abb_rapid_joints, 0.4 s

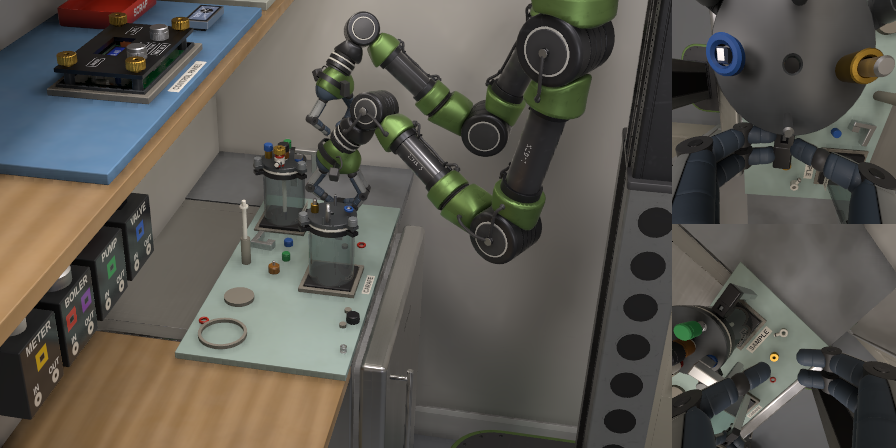R joints 4 15 116 31 -101 142, 545 -201 207, 0 0 -100, -67 -74 0, 24, tips 0 -21 129, 12 20 130, -12 20 131. L joints -29 6 116 -18 -86 -155, 487 29 146, -1 -1 -100, 100 -1 -1, 12, tips 0 14 127, 12 -15 129, -12 -15 129. Torso joints 699. Base. Camera 124 1795 1117, 18 -85 -49, -98 -21 0
T_ROB_R: MoveAbsJ [4.4,14.7,115.6,31.2,-101.3,142.0], vmax, fine, tool0;
T_ROB_R: g_MoveTo 24.4;
T_ROB_R: Set_thumb [0.0,-21.4,129.4];
T_ROB_R: Set_index [11.5,20.2,130.1];
T_ROB_R: Set_middle [-11.5,20.1,130.9];
T_ROB_L: MoveAbsJ [-29.3,5.6,116.1,-17.7,-85.7,-155.4], vmax, fine, tool0;
T_ROB_L: g_MoveTo 11.6;
T_ROB_L: Set_thumb [0.0,14.0,127.4];
T_ROB_L: Set_index [11.5,-14.7,129.0];
T_ROB_L: Set_middle [-11.5,-14.7,129.3];
Set_torso [699.4];
Set_base [0.0,0.0,0.0];

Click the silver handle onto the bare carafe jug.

T_ROB_R: MoveAbsJ [4.3,15.0,115.1,31.2,-101.2,142.0], vmax, fine, tool0;
T_ROB_R: Set_thumb [0.0,-21.5,129.3];
T_ROB_R: Set_index [11.5,20.3,130.0];
T_ROB_R: Set_middle [-11.5,20.2,130.8];
T_ROB_L: MoveAbsJ [-29.0,4.8,113.8,-17.6,-82.9,-154.7], vmax, fine, tool0;
T_ROB_L: g_MoveTo 0.0;
T_ROB_L: Set_thumb [0.0,-4.9,114.6];
T_ROB_L: Set_index [11.5,2.3,119.9];
T_ROB_L: Set_middle [-11.5,2.6,120.2];
